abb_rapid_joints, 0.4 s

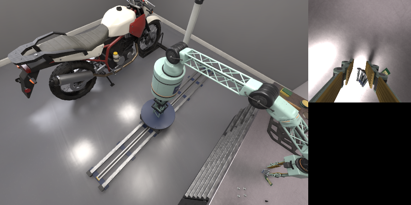R joints 7 75 38 0 67 144, 1113 -126 966, 0 0 -100, 49 -87 0, 40. Torso joints 291. Base. Camera 447 -881 2066, -28 45 -85, 75 65 10
MoveAbsJ [6.7,74.9,37.8,0.1,67.2,144.1], vmax, fine, tool0;
g_MoveTo 39.8;
Set_torso [291.3];
Set_base [0.0,0.0,0.0];

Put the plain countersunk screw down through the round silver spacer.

g_MoveTo 0.6;
Set_base [0.0,-0.1,0.0];
